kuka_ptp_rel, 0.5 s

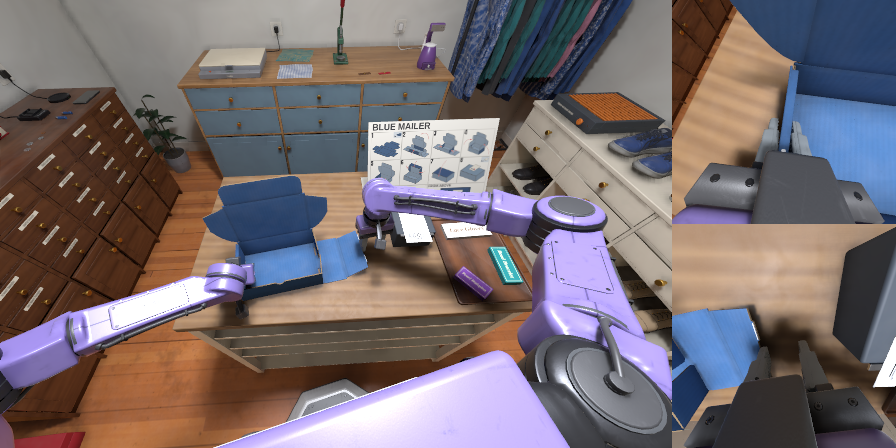R joints 79 53 83 100 -74 -91 80, 494 -239 903, 0 -1 -100, -6 -100 1, 41. L joints 70 46 79 113 -129 -81 102, 521 154 884, 59 6 -80, -6 -99 -12, 18. Torso joints 828. Base. Head -16 52. Camera 117 -24 1537, 60 -17 -79, -27 -96 0

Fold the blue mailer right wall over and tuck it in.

R: PTP_REL {A1 1.59, A2 -2.94, A3 1.23, A4 0.47, A5 2.53, A6 -3.45, A7 4.38}
R: GRIP(43.6)
L: PTP_REL {A1 0.07, A2 -0.02, A3 0.03, A4 0.07, A5 0.10, A6 -0.16, A7 -0.01}
L: GRIP(14.2)
SET_torso({t1 -0.8})
